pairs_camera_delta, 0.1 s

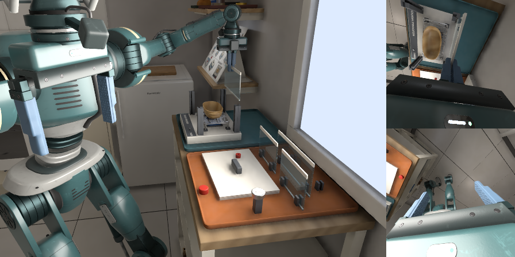R -164 -1 404, 2 92 40, -49 36 -79, 110. L 153 -245 1151, 2 92 40, 99 -8 13, 3. Base. Camera 501, -2 -92 -40

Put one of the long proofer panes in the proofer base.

R: position x=+0 y=+1 z=+0 | L: position x=-2 y=+3 z=+6 rotation rx=+0.1 ry=+0.0 rz=+0.0 grip=-3
